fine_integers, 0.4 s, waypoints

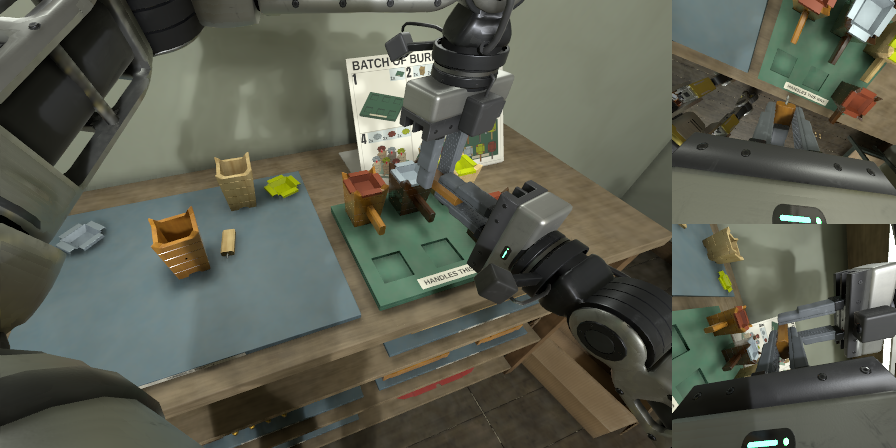R 453 45 1092, 55 83 1, 0 -1 100, 13. L 468 68 1100, 0 0 -100, 83 -55 0, 24. Base. Head 26 45. Camera 113 36 1338, 63 32 -71, 45 -90 0
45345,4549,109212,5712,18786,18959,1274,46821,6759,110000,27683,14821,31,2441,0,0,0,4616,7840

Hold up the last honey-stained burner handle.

45343,4553,109258,5721,18758,18981,0,46823,6760,110040,27678,14815,32,4441,2,3,0,4612,7839
